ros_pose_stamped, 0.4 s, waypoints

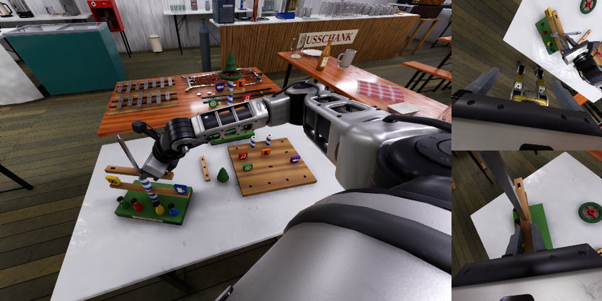R 491 -53 202, 47 46 -75, 71 -71 1, 19. L 386 120 502, 0 0 -100, 0 -100 0, 110. Base. Head -38 45. Camera 104 -50 597, 56 -43 -71, -61 -79 0
right_pose: {position: {x: 0.4909, y: -0.0529, z: 0.2016}, orientation: {x: -0.864, y: -0.358, z: -0.327, w: 0.132}}
right_gripper: {position: 0.0186}
left_pose: {position: {x: 0.3855, y: 0.1195, z: 0.5017}, orientation: {x: -1.000, y: -0.001, z: 0.000, w: 0.000}}
left_gripper: {position: 0.1100}
base: {forward: 0.0000, left: 0.0000, turn_left: 0.000}
head: {pan: -0.658, tilt: 0.787}

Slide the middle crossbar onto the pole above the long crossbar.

right_pose: {position: {x: 0.4907, y: -0.0515, z: 0.1810}, orientation: {x: -0.864, y: -0.359, z: -0.326, w: 0.134}}
right_gripper: {position: 0.0004}
left_pose: {position: {x: 0.3855, y: 0.1198, z: 0.5016}, orientation: {x: -1.000, y: -0.001, z: 0.000, w: 0.000}}
